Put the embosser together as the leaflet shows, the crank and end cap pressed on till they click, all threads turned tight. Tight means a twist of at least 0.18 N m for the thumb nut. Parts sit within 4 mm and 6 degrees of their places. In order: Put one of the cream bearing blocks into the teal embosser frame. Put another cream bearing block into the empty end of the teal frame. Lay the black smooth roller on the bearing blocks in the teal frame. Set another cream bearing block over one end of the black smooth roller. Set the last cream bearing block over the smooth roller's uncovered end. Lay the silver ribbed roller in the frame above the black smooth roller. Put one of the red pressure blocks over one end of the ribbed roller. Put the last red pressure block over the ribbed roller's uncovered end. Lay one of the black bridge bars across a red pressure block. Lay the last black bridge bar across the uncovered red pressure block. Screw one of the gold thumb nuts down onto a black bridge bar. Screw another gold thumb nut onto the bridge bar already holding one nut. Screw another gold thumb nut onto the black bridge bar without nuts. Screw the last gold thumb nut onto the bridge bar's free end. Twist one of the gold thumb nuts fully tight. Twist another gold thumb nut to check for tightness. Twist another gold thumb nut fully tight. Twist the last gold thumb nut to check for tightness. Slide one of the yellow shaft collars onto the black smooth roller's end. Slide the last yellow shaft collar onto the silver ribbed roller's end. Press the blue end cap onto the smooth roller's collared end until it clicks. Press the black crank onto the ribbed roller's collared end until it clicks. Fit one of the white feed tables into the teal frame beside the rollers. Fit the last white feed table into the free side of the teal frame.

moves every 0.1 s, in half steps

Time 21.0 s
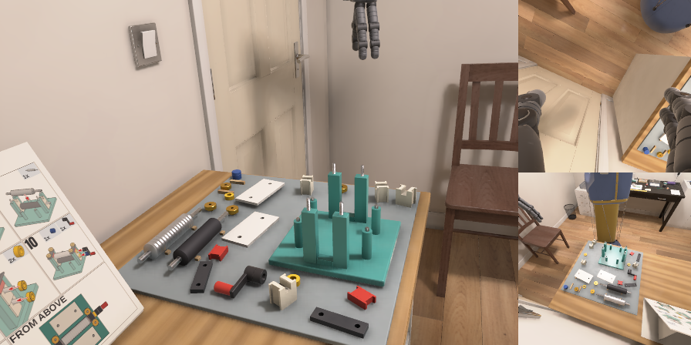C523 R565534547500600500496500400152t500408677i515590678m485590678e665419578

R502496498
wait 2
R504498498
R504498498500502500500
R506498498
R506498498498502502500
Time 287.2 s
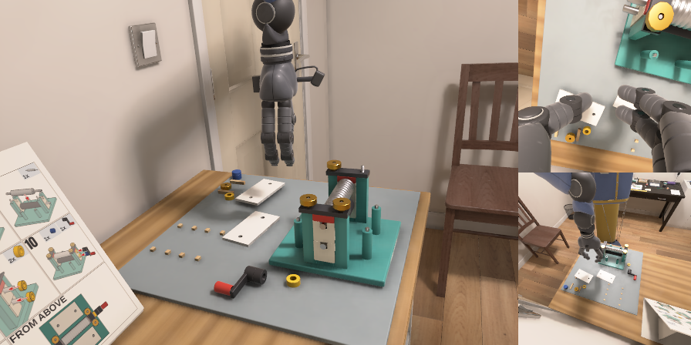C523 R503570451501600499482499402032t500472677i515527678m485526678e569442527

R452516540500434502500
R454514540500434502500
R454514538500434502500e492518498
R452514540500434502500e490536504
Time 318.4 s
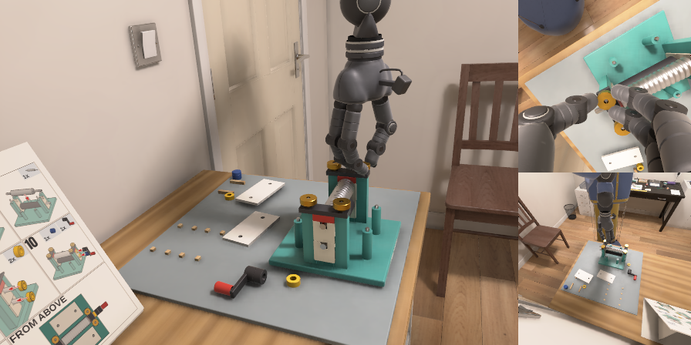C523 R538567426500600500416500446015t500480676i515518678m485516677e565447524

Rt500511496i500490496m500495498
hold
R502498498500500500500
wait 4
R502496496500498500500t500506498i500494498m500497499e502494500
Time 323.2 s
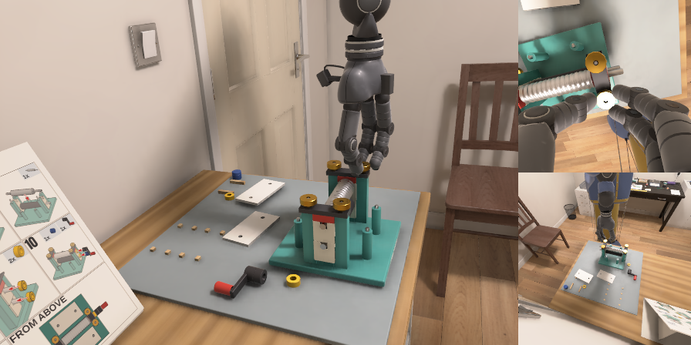C523 R537567425500600501574500568017t500478677i515519678m485516678e567430516

R502498500500598500500t500514495i500491497m500492497e498520514
R502498500500598500500t500514495i500491497m500492497
R502498500500598500500
R504498500500596500500e496524512
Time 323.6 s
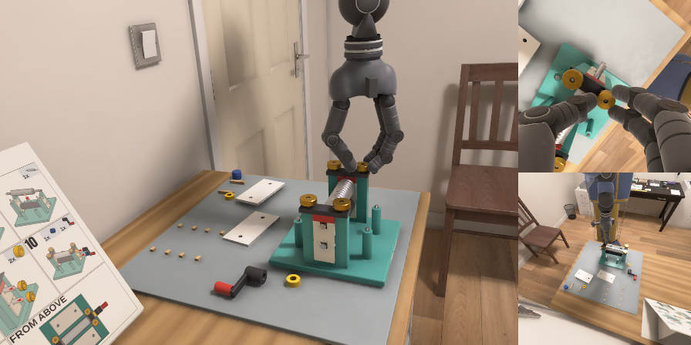C523 R537567425500600500600500501015t500479677i515518678m485516678e567435519

R504498500502596500500
R504498500502598500500e496520510
R504498500500596500500
R506498498500594500500e502504506
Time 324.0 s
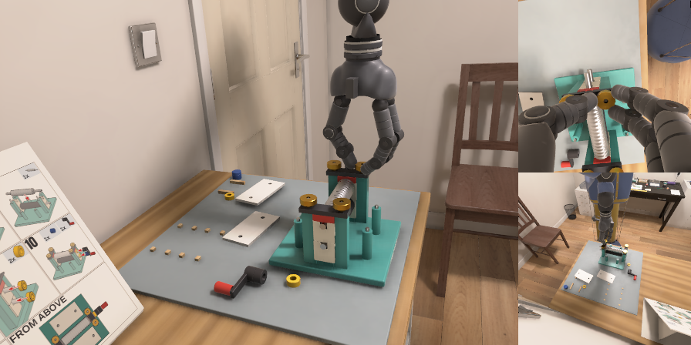C523 R537567426500600501581500441015t500479677i515518678m485516678e566439521

R506498498500592500500
R506496498500592500500e500510506
R506496498500594500500
R506498498500596500500e498520510
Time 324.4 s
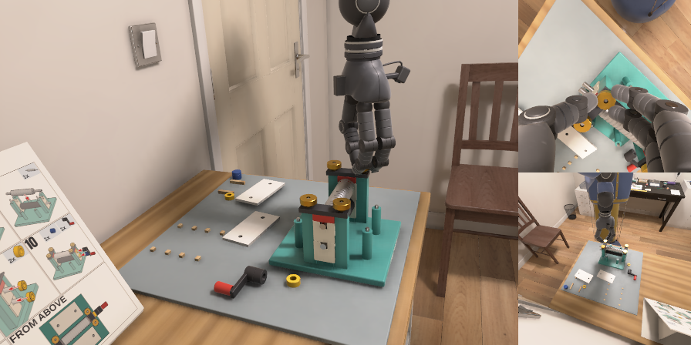C523 R537567426500600500523501403015t500479677i515518678m485516678e566440521

R506498496500598500500
R506496496500598500500e498522512
R506496496500598500500
R506498494500598500500e498518510
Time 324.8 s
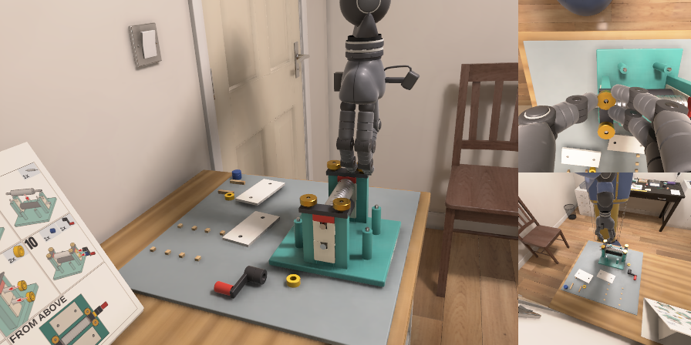C523 R538567426500600501452500412015t500479677i515518678m485516678e566444523

R504498494500596500500
R504496494500568500500
R504496494500528500500
hold
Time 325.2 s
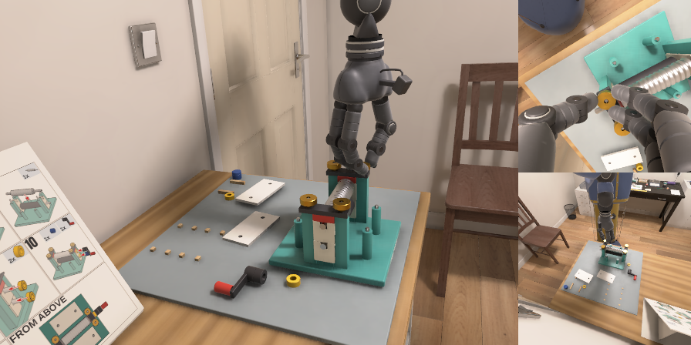C523 R538567426500600501416500446015t500480677i515518678m485516678e565447524

hold
R502498498500500500500
hold
hold
hold
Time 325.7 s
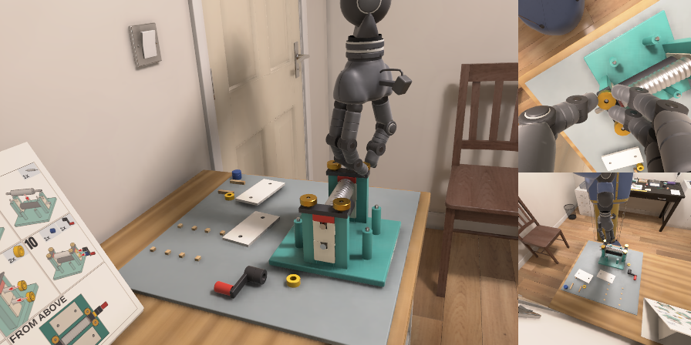C523 R538567426500600501416500446015t500480677i515518678m485516678e565447524

R502498498500500500500
hold
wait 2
R502496496500498500500t500511496i500492497m500493497e502494500
R502496494t500504498i500497499m500497499e502484494
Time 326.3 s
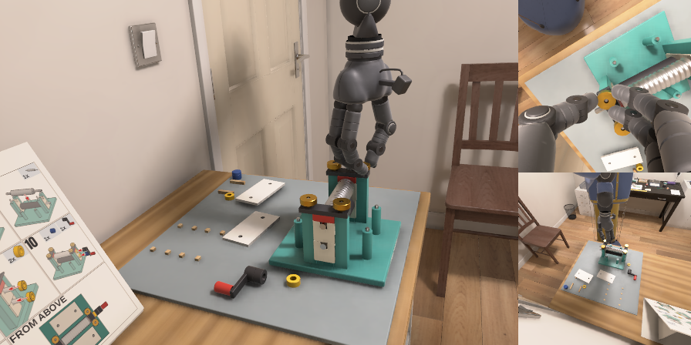C523 R538567426500600500416500445015t500479677i515518678m485516678e565446524

R502496494500498500500t500499500i500501500m500501500e502480492
R504496494500490500500t500498500i500502500m500502500e504478496
R504498496500458500500t500498500i500503500m500503500e504482496
R502498496500422500500t500497500i500504500m500504500
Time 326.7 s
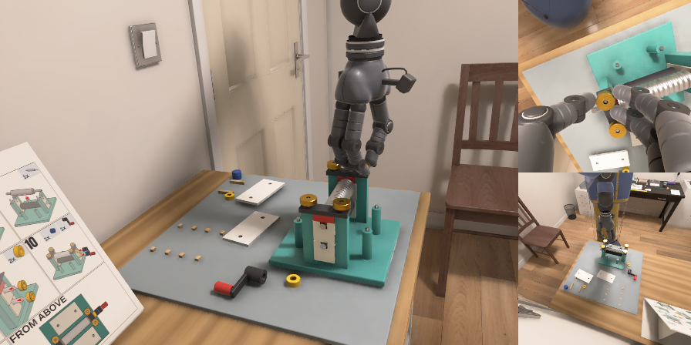C523 R538567426500600500425500434020t500477677i515520678m485519678e566441522

R502498498500406500500i500503500e504486498
R502496500500404500500
R500496500500404500500m500502500
R500498498500408500500t500501499e500504502
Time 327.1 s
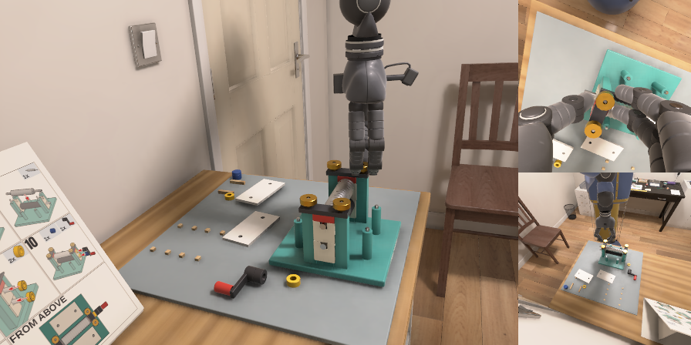C523 R538567426500600500486500401025t500474677i515523678m485522678e566438521

R500498498500410500500
R502498498500406500500
R502498496500404500500e502484490
R502496496500402500500
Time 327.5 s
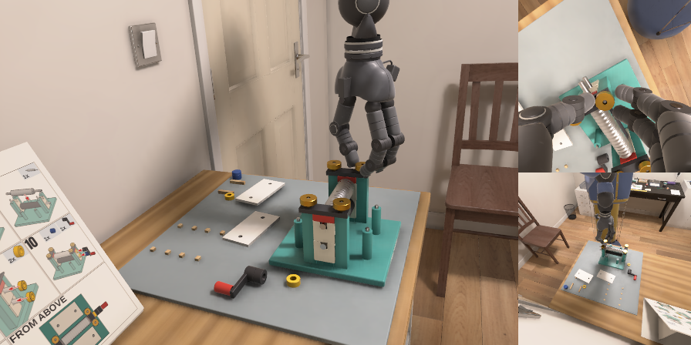C523 R538567426500600500561500421025t500475676i515523678m485523678e567436519

R502496496500402500500
R502498498500404500500e502484490
R500498498500404500500
R502496496500402500500e502480488
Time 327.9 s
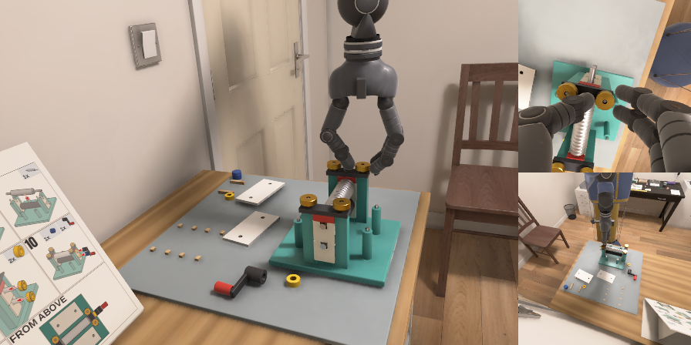C523 R537567426501600500598499482025t500475676i515523678m485523678e567432517

R502496496500402502500
R502496498500402502500e504482490
R504498498500402500500
R502496498500404500500e504482488
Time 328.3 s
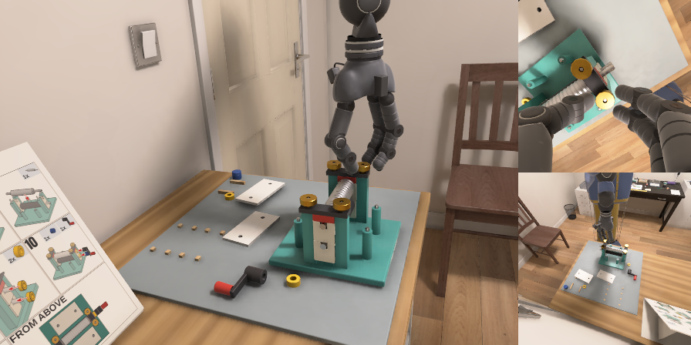C523 R538567425500600501585500553025t500475676i515523678m485523678e568427514

R502498498500404500500
R504498496500402500500
R504498496500402500500e504482488
R504496498500402500500
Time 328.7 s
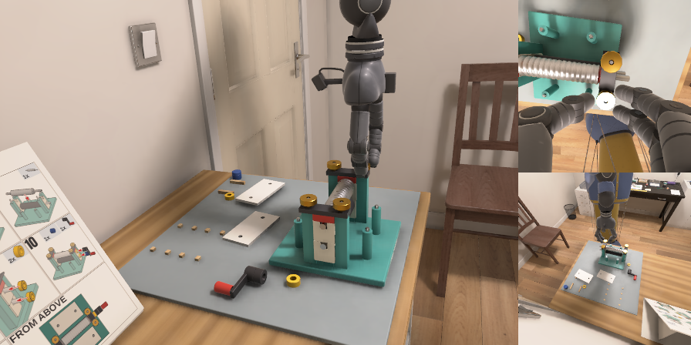C523 R538567425500600501536499593025t500475676i515523678m485523678e569422511

R504496498500404500500e506480488
R502498498500432500500
R502498498500472500500
R502498498
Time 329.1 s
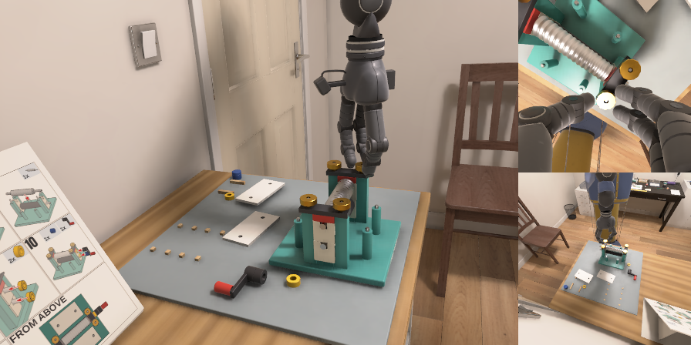C523 R538567425500600501487499599025t500475676i515523678m485523678e570419509

hold
Rt500501500i500498500m500498500
Rt500505500i500495500m500495500
Re494520514
Rt500505500i500495500m500495500e492530522
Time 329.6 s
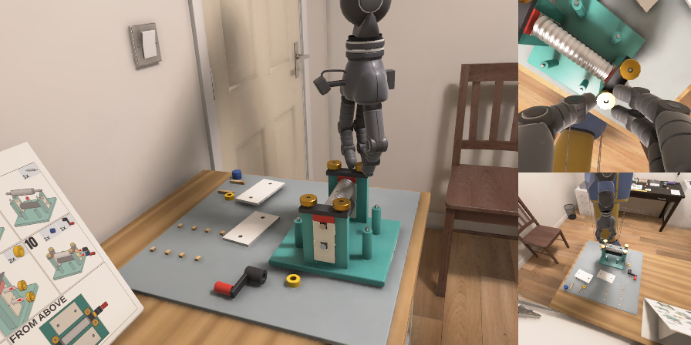C523 R538567425500600501488499599020t500478677i515520678m485520678e569420510

R502498500500504500500t500501500i500499500m500499500e494530522
R502498500500532500500t500505498i500496498m500497498e494530516
R502498498500568500500t500509496i500494497m500494497
R502498498500590500500t500513495i500492497m500492497e494526514
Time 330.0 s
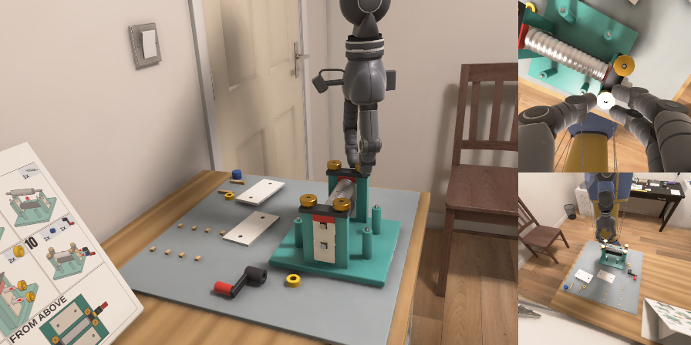C523 R538567425500600500513500599016t500479676i515518678m485517677e568426514

R502498500502598500500m500493498
R502498500502598500500m500494498
R502498500500598502500e498522514
R502498500500598502500
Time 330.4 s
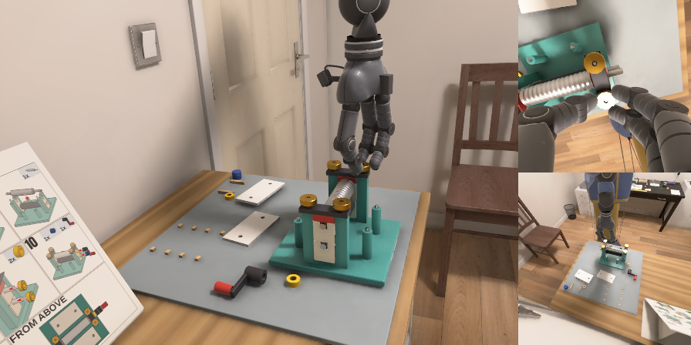C523 R537567425500600500576500565015t500479676i515518678m485516677e567430516

R502498500502598500500
R502498500502598498500e494524510
R504498500500598500500
R504498500500598500500e498522514
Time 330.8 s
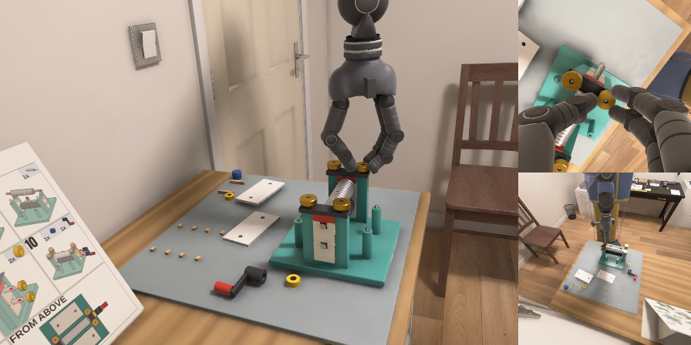C523 R537567425500600501600500497015t500479676i515517677m485517677e567435519

R504498500500598500500
R504498498500596500500
R506498498500592500500e498520508
R506498498500592500500e502496500
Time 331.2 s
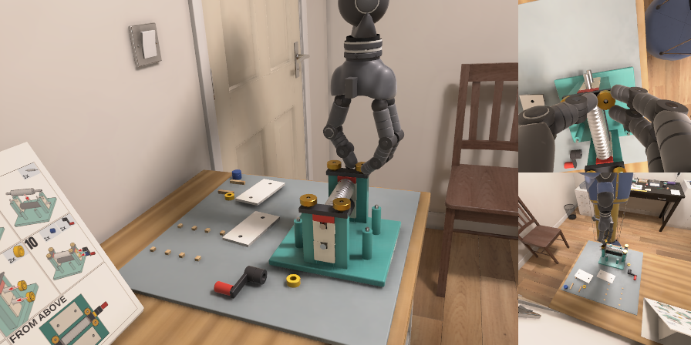C523 R537567426500600500579500438015t500479676i515517677m485517677e566439521

R504496498500592500500
R504498496500596500500e498514506
R504498496500598498500
R504498496500598498500
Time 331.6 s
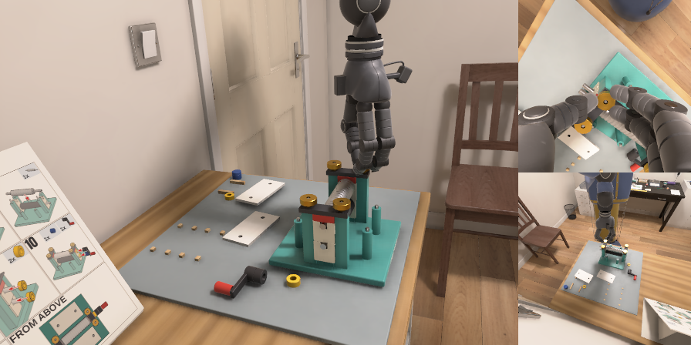C523 R538567426500600500520500402015t500479676i515516677m485518677e566440521

R502498496500598500500e498522512
R502498496500598500500
R502498496500598500500e498520508
R502498496500598500500
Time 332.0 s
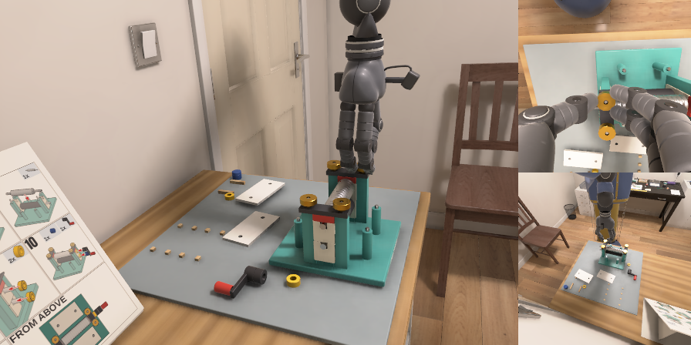C523 R538567426500600500442500419015t500480676i515516677m485518678e566444523

R502498496500580500500i500496498m500491497
R502498498500542500500
hold
R502498498500498500500
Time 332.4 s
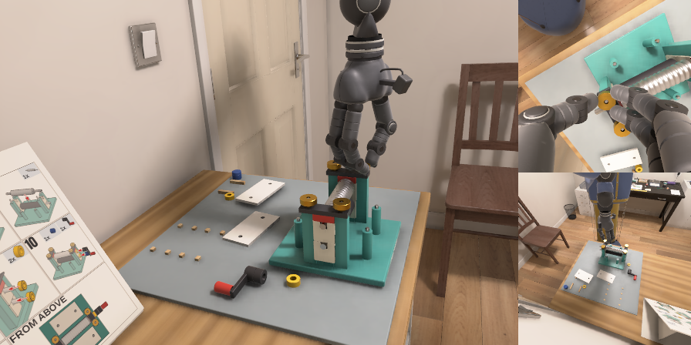C523 R538567426500600500417500445015t500480676i515517677m485518678e565446524

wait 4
Rt500509497i500495499m500493498
Rt500503499i500498500m500497500
Rt500499500i500501500m500501500
Rt500498500i500502500m500502500
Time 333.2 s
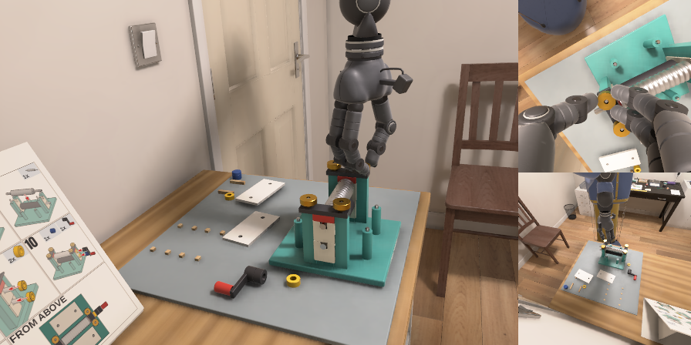C523 R538567426500600500418500443017t500479676i515518678m485519678e565446524

Rt500497500i500503500m500503500
Rt500496500i500504500m500504500
Rt500495500i500505500m500505500
Rt500497500i500505500
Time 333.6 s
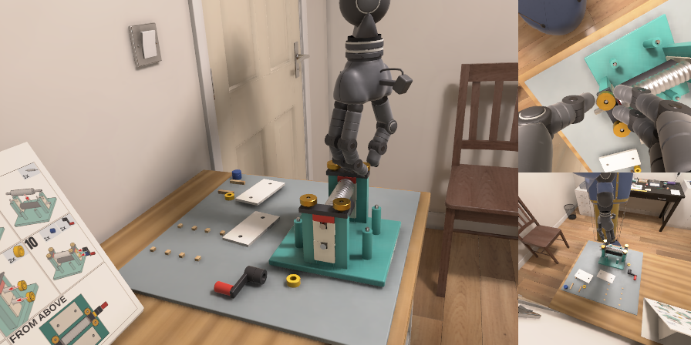C523 R538567426500600500417500444024t500475676i515521678m485523678e565446524

hold
hold
R496464500t500501500i500499500m500498500e514454496
R486438508500502500500t500505499i500496500m500495499e526428498
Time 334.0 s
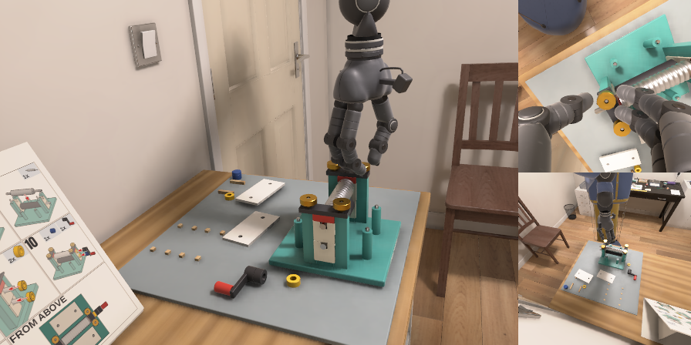C523 R538565426501600500417500444029t500473676i515525678m485525678e566443523

R458454524500506500500t500502500i500499500m500498500e522460510
R432494542500508500500t500506498i500496499m500496499e510504520
R418518552500508500500t500499500i500501500m500501500
R416528552500508502500t500498501
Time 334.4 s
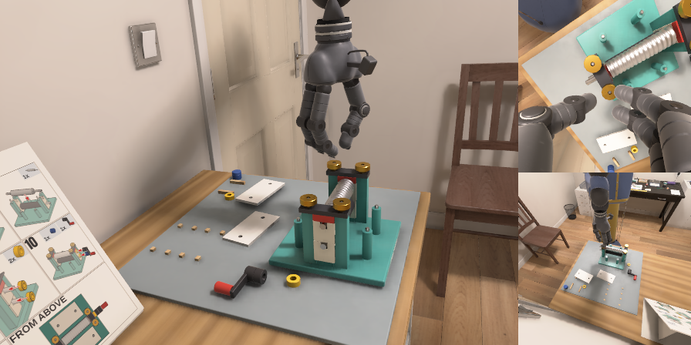C523 R525561434501600500415501448021t500478675i515522677m485522677e569439526

R418530550502508502500
R422528548502506502500e492524502
R422530548502506502500e492522500
R420530548502506502500e488528496
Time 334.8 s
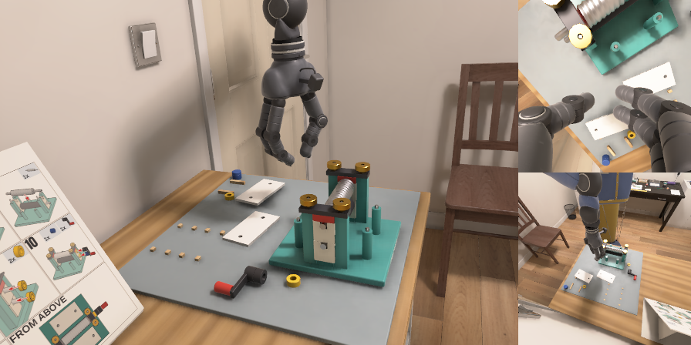C523 R507568446501600500412501452026t500475677i515523678m485523678e568444527

R418530550500506502500
R418530550500506504500
R420532550502508504500
R420530550502508502500
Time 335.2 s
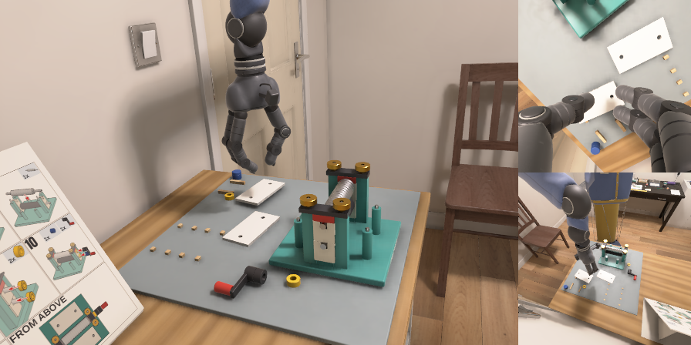C523 R489575457501600500410501457026t500475677i515523678m485523678e565451525

R422534548502508502500
R428540544500508504500
R448550530500506504500
R470552518502504502500
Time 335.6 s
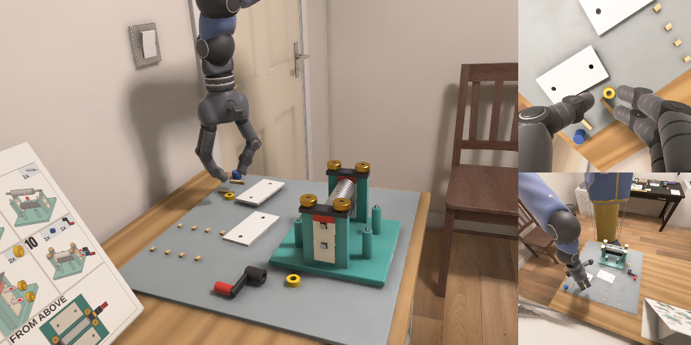C523 R475583467501600499408500462026t500475677i515523678m485523678e561459522

R490534506
R500510498
hold
hold
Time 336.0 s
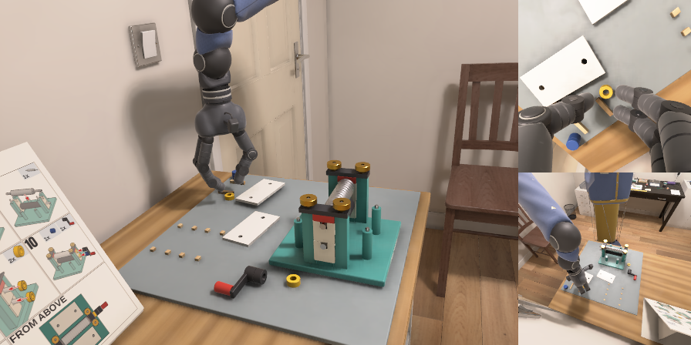C523 R472589468501600500407501463026t500475677i515523678m485523678e559462520

R502524496500500502500t500505500i500497501m500497501
R502546494i500496501m500496501e490530490
R502536496t500506500i500496500m500495500
R502508496t500505500i500494500m500494500
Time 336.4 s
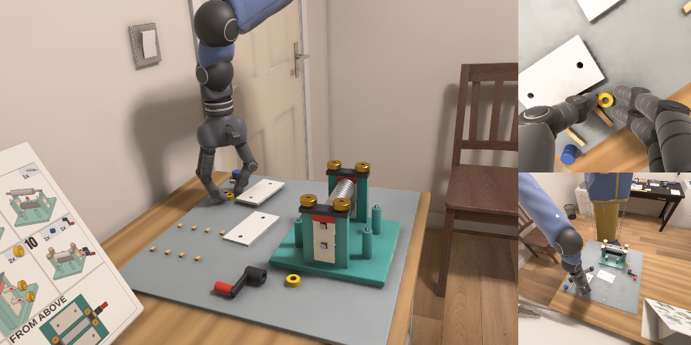C523 R472596468500600500407500463019t500479677i515521678m485521679e558465519

R504498498500498502500t500505500i500494500m500494500
Rt500506500i500495500m500495500
Rt500501499i500499499m500499499
Rt500503498i500497498m500497498
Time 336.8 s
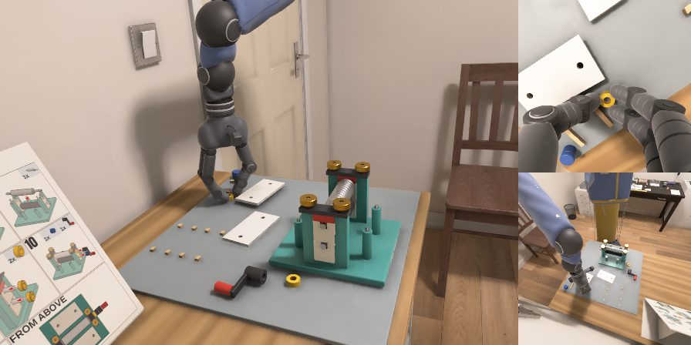C523 R472596468499600500408499462011t500483677i515516679m485516679e559465520

R502498498t500506497i500495498m500494498
Rt500508497m500493498
hold
hold
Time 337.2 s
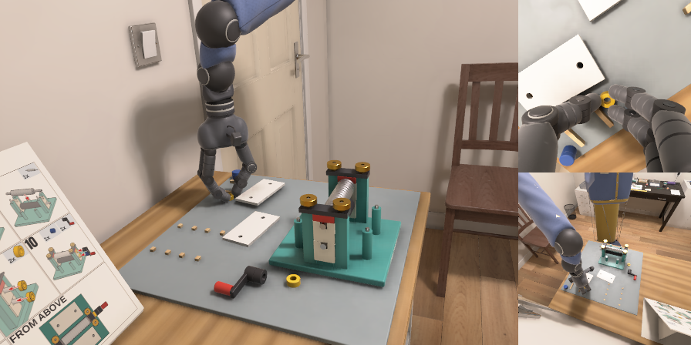C523 R472596468499600500408499462009t500484676i515515678m485515678e559465520

Ri500496499
R504496500
hold
hold
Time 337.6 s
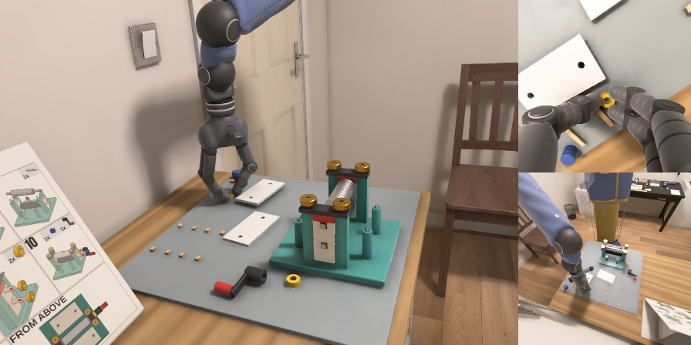C523 R472596468499600500408499462008t500484676i515515678m485515678e559465520

Rt500504499i500497499m500496499
hold
R498498492
R490498482
R486498474
